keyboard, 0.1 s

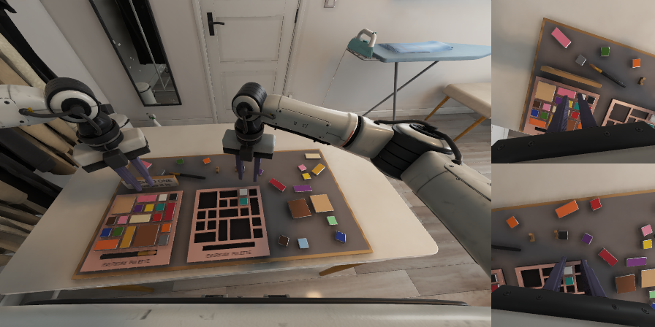R 8 435 313, 0 100 0, 98 0 -18, 36. L -298 405 264, 0 100 0, 87 1 50, 22. Base. Head 0 50. Camera 1304, 0 76 64, 100 0 0

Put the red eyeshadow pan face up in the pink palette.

R> d10 r1 w24 e9 L> d15 f2 w14 q8
